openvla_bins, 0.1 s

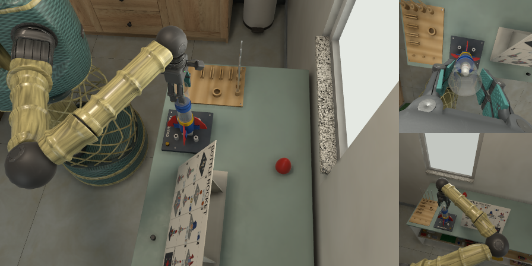R -64 -143 1149, 6 47 88, -26 86 -44, 57. Base. Camera 1236, -6 -47 -88

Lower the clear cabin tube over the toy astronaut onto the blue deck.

128 129 130 128 128 128 112 128 128 128
